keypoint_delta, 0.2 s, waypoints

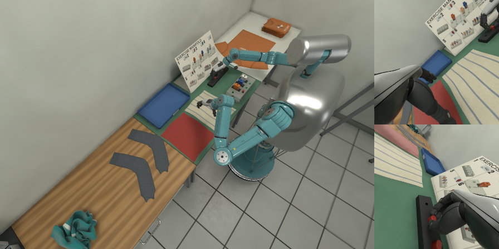R 220 1020 1011, -7 100 -2, -98 -8 -20, 11, tips 15 35 123, 23 61 125, 6 61 125. L 117 906 606, 0 100 0, 78 0 -62, 96, tips 15 12 123, 21 -106 124, 4 -106 125. Base. Camera 1064, -1 87 49, 100 1 0

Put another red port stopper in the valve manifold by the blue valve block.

R501503500487499498509500502t503529486i497484494m499485493 L500499500 B500500499
